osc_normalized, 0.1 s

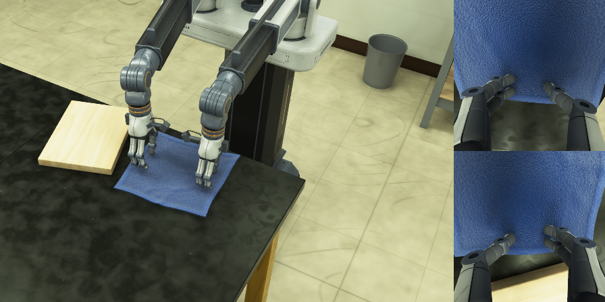R 726 40 27, 4 13 -99, 99 11 6, 45, tips 0 -32 145, 12 31 147, -12 31 146. L 697 224 20, 2 1 -100, -99 -12 -3, 45, tips 0 32 146, 12 -31 146, -12 -31 146. Camera 1743 721 1106, -70 -30 -65, -45 89 7

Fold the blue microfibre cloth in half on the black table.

[-0.002, 0.001, -0.014, 0.000, 0.000, 0.000, 0.29, 0.000, 0.000, 0.000, 0.000, 0.000, 0.000, 0.000, 0.000, 0.000, -0.002, 0.001, -0.018, 0.000, 0.000, 0.000, 0.28, 0.000, 0.000, 0.000, 0.000, 0.000, 0.000, 0.000, 0.000, 0.000]
